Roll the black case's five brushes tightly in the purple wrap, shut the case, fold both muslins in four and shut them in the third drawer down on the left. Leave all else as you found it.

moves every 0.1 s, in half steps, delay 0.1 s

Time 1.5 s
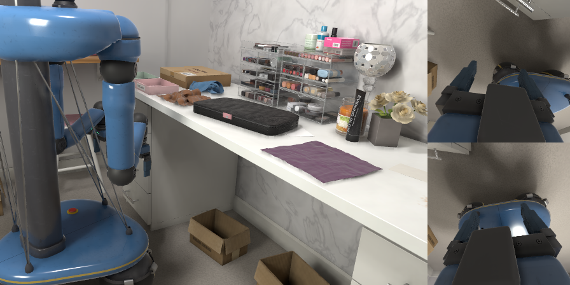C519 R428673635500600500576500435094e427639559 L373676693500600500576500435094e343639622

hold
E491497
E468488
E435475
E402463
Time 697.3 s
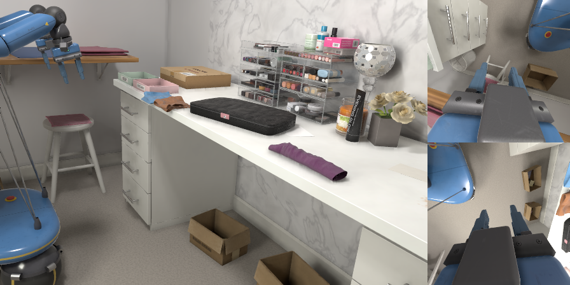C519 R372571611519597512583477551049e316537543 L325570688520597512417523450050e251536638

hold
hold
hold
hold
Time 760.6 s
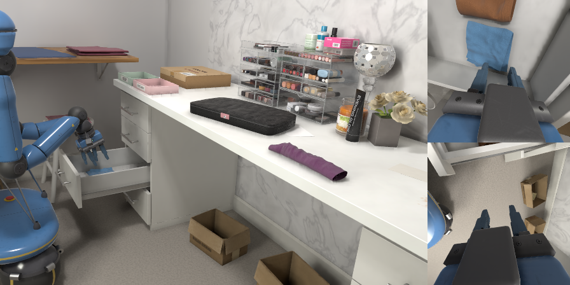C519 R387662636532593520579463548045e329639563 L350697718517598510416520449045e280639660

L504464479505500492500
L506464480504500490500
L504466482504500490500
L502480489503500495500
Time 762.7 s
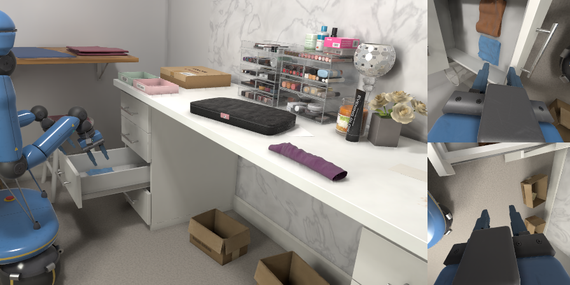C519 R387662636532593520579463548045e329639563 L332673691547584529429555456042e238630630

L458522455508500486500
L458524455510500485500
L460526458508500486500
L475538472506500490500
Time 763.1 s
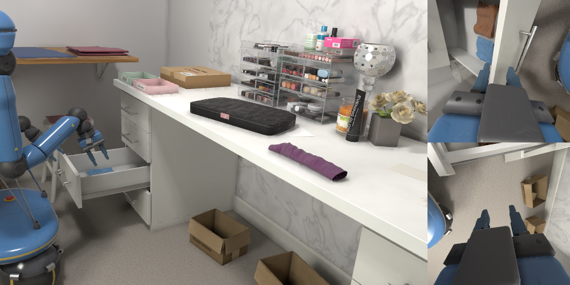C519 R387662636532593520579463548045e329639563 L322678681555576534435565460039e218619629

L491550487
L497558493502500497500
L497558493
L497558493499500497500
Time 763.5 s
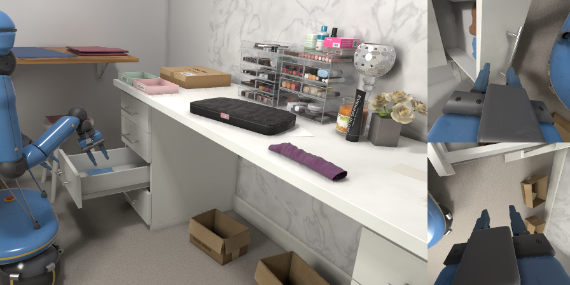C519 R387662636532593520579463548045e329639563 L319689677559572537439570463039e212616640

L496554495499500497500
L498532496
L499510497
hold
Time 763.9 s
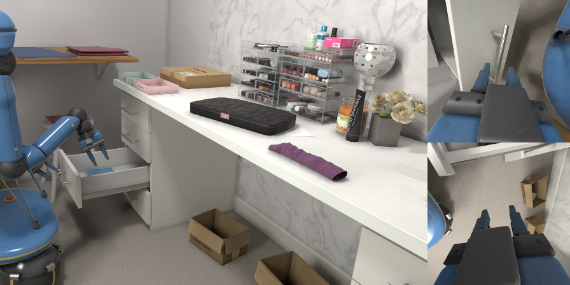C519 R387662636532593520579463548045e329639563 L318699675561571537440571463039e214619644

hold
L514516508502500501497
L529532518
L534538521
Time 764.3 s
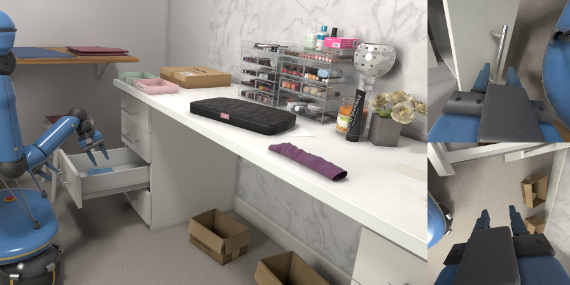C519 R387662636532593520579462548045e329639563 L319701676560571537440571463039e215620643

L531534519
L519520512
hold
hold
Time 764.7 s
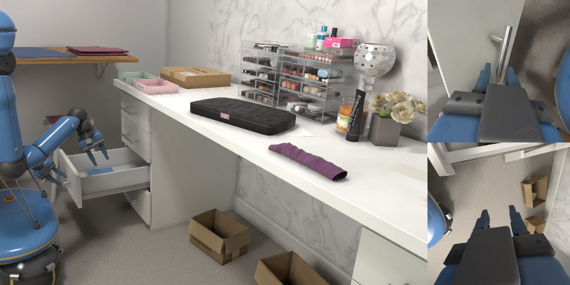C519 R387662636532593520579463548045e329639563 L326708680560571537440571463036e225625638

hold
hold
hold
L500500500500500500464
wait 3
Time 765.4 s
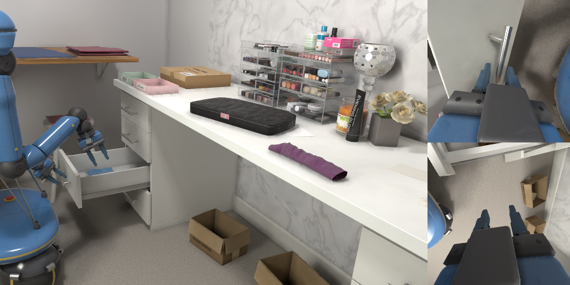C519 R387662636532593520579463548045e329639563 L326708680560571537440571463033e225625638

hold
hold
hold
hold
hold
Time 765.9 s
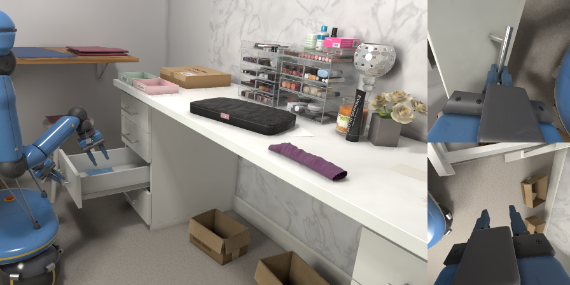C519 R387662636532593520579463548045e329639563 L326708680560571537440571463012e225625638

hold
L503500502
L508500505
L519500512
L525500516
L532500520
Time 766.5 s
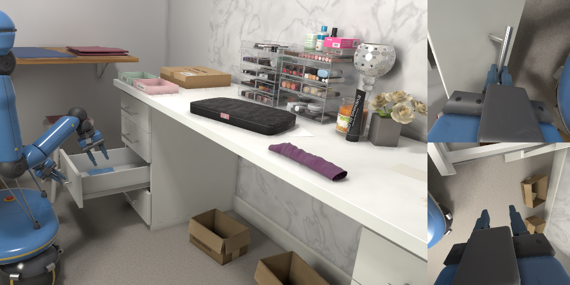C519 R387662636532593520579462548045e329639563 L327708681560571537440571462012e226626637

L537500523
L539500524
L539500524
L539500524
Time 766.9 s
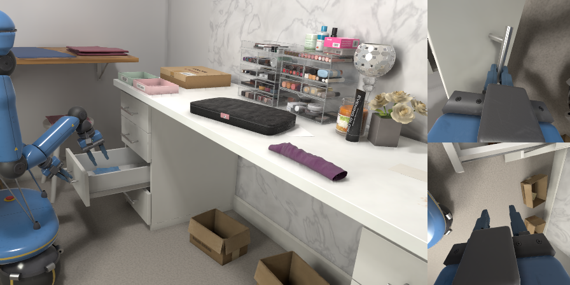C519 R387662636532593520579462548045e329639563 L334708685560571537440571462012e233630637

L541500525
L541500525
L539500524
L539500524
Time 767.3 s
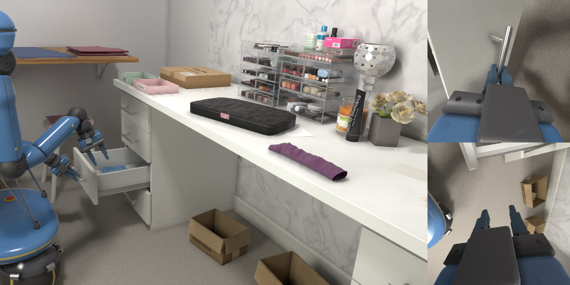C519 R387662636532593520579462548045e329639563 L342708691560571537440571462012e241633638

L539500524
L539500524
L539500524
L539500524
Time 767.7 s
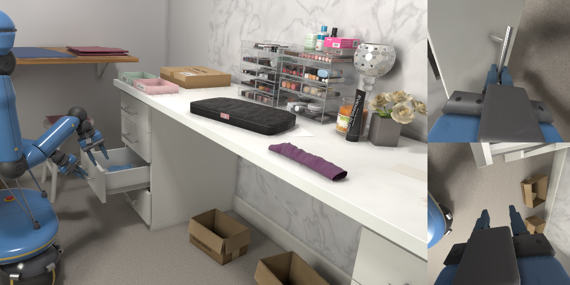C519 R387662636532593520579462548045e329639563 L350708696560571537440571462012e249636641

L539500524
L537500523
L537500523
L537500523
